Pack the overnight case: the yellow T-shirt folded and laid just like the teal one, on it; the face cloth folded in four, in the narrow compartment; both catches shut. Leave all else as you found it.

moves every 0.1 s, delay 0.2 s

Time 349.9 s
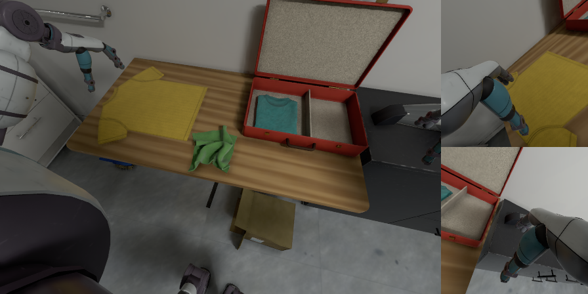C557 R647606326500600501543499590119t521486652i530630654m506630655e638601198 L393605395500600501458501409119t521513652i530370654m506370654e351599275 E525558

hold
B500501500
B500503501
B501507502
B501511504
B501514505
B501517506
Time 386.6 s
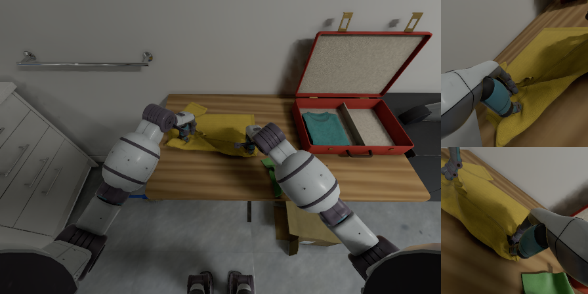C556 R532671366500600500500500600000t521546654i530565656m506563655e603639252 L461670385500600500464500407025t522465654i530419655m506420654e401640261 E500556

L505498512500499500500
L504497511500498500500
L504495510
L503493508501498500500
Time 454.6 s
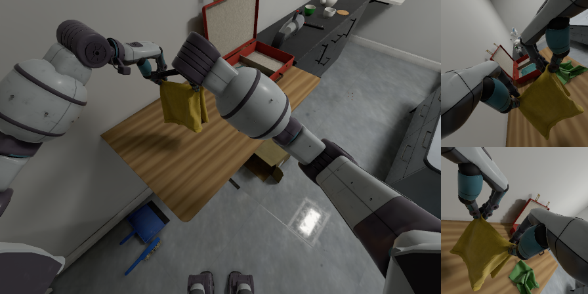C556 R477599386499597526492474596002t523543654i530566656m506565655e573613312 L445599394513596523448526419000t521455653i530436655m505438654e359598278 E500556

hold
hold
hold
hold
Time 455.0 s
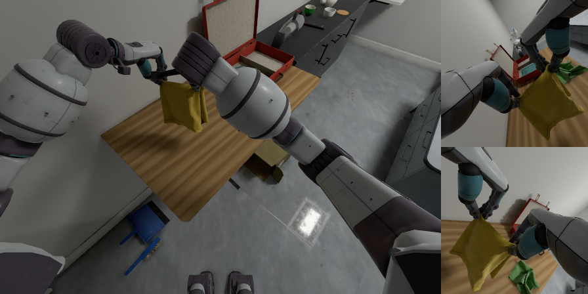C556 R477599386499597526492474596002t523543654i530566656m506565655e573613312 L445599394513596523448526419000t521455653i530436655m505438654e359598278 E500556

hold
hold
hold
hold
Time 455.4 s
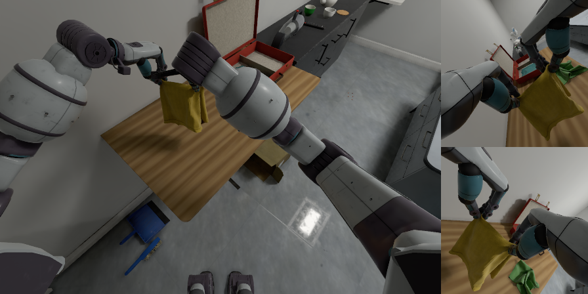C556 R477599386499597526492474596002t523543654i530566656m506565655e573613312 L445599394513596523448526419000t521455653i530436655m505438654e359598278 E500556

hold
hold
hold
hold
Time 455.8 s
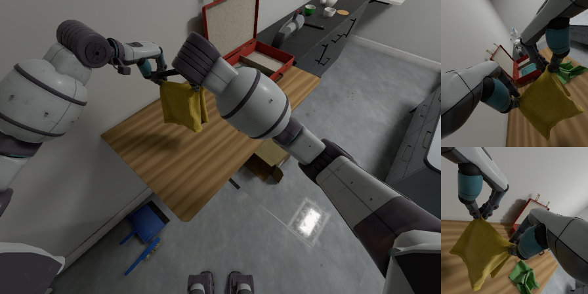C556 R477599386499597526492474596002t523543654i530566656m506565655e573613312 L445599394513596523448526419000t521455653i530436655m505438654e359598278 E500556

hold
hold
hold
hold
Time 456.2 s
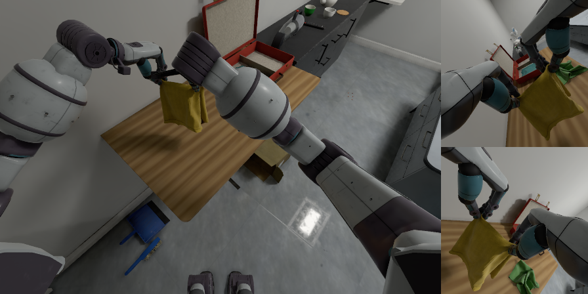C556 R477599386499597526492474596002t523543654i530566656m506565655e573613312 L445599394513596523448526419000t521455653i530436655m505438654e359598278 E500556

hold
hold
hold
hold
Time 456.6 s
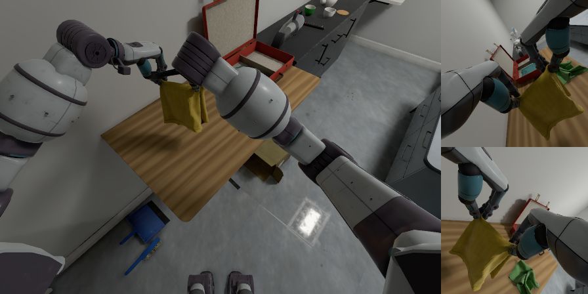C556 R477599386499597526492474596002t523543654i530566656m506565655e573613312 L445599394513596523448526419000t521455653i530436655m505438654e359598278 E500556

hold
hold
hold
hold
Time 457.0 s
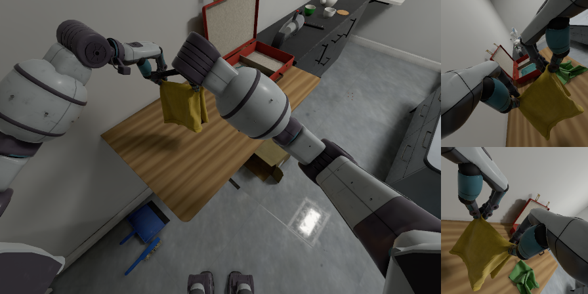C556 R477599386499597526492474596002t523543654i530566656m506565655e573613312 L445599394513596523448526419000t521455653i530436655m505438654e359598278 E500556

B500499501
B501497502
B502494503
L500499500 B503491504
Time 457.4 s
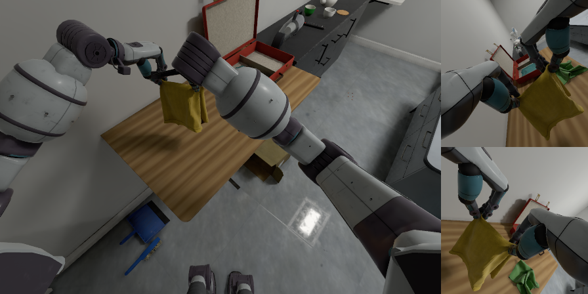C556 R477599386499597526492474596002t523543654i530566656m506565655e573613312 L445599394513596523448526419000t521455653i530436655m505438654e359598278 E500556

B504489506
L501500500 B505487507
B505485508
B506483509
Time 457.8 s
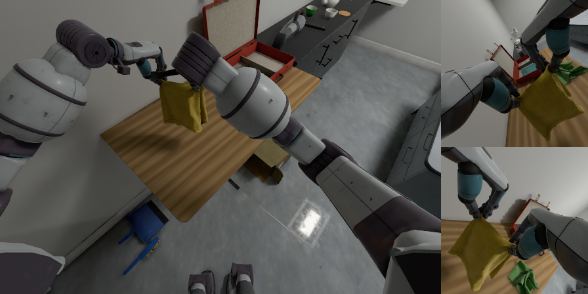C556 R477599386499597526492474596002t523543654i530566656m506565655e573613313 L445599394513596523448526419000t521455653i530436655m505438654e359598278 E500556

B507481510
B507479512
B508478513
B509476514
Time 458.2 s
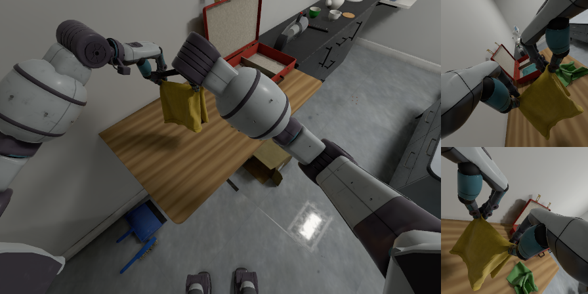C555 R477599386499597526492474596002t523543654i530566656m506565655e573613313 L445599394513596523448526419000t521455653i530436655m505439654e359598278 E500556

B509474514
B510471515
B511470516
B511468517
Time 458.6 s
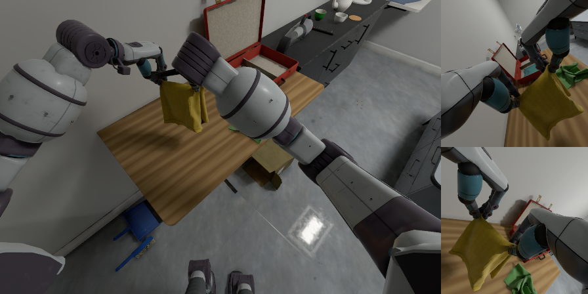C556 R477599386499597526492474596002t523543654i530566656m506565655e573613313 L445599394513596523448526419000t521455653i530436655m505439654e359598278 E500556

B512467518
B512466519
B513465520
B513463520
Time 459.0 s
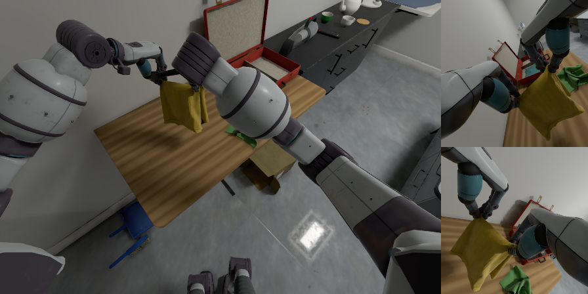C556 R477599386499597526492474596002t523543654i530566656m506565655e573613313 L445599394513596523448526419000t521455653i530436655m505439654e359598278 E500556

B514462521
B514461521
B514461522
B515460522
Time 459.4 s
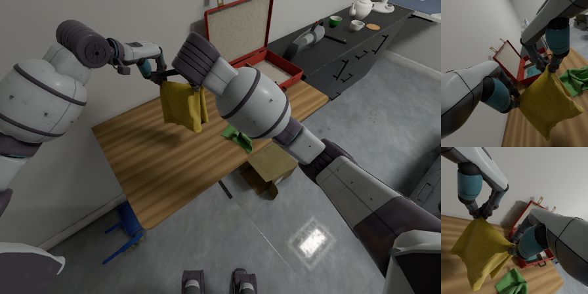C555 R477599386499597526492474596002t523543654i530566656m506565655e573613313 L445599394513596523448526419000t520455653i530436655m505439654e359598278 E500556

B515459523
B515458523
B515458523
B515458523
